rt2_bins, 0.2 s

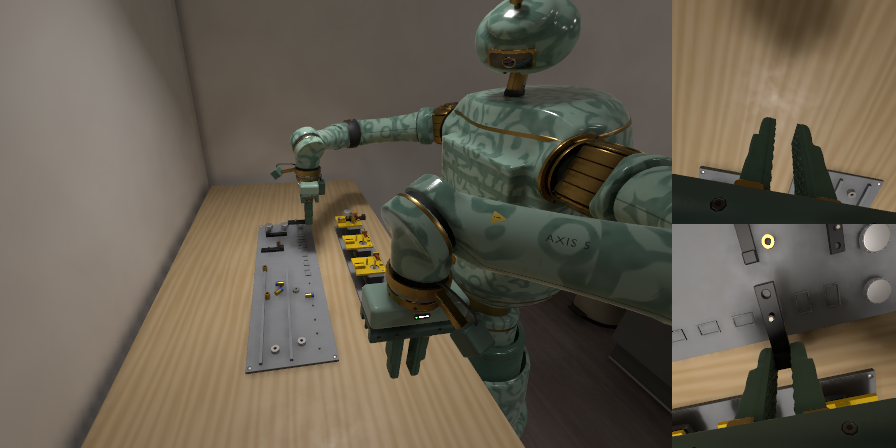R 502 -181 90, 1 -1 -100, -1 -100 1, 13. L 430 365 146, 0 0 -100, 100 0 0, 16. Base. Camera 567 620 495, -16 -87 -47, -99 17 1

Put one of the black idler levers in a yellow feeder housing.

0 87 144 128 129 128 126 255 128 128 128 128 128 128 218 128 128 128
